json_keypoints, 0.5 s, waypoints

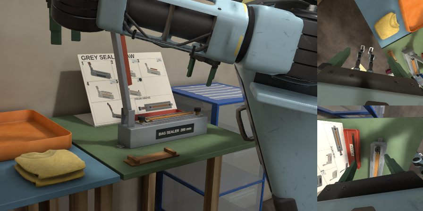R 212 -594 210, 20 -18 -96, -84 47 -26, 80. L 496 20 380, 0 0 -100, 0 -100 0, 110. Base. Camera 177 868 441, 12 -97 -23, -99 -13 4
{"right": {"points": [187.9, -572.6, 325.4, 253.9, -617.7, 223.0, 170.1, -570.4, 196.7]}, "left": {"points": [495.5, 20.1, 499.5, 495.5, -44.9, 379.5, 495.6, 85.1, 379.5]}, "base": [0.0, 0.0, 0.000]}

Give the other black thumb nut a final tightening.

{"done": true}
